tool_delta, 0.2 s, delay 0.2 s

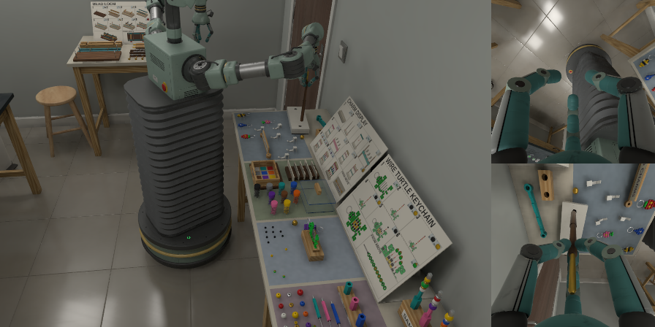R 310 796 1679, 1 100 -1, -93 1 36, 7, tips 0 -12 146, 10 6 146, -9 5 146. L -219 749 2095, 0 100 0, 100 0 -9, 40, tips 0 28 147, 24 -14 146, -24 -14 146. Base. Camera 1867, 2 61 80, 100 -3 0

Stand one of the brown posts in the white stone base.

R499503512499500499493t500510495i487493492m513493492 L500501500500500500501t500500500i500500500m500500500 B500500500
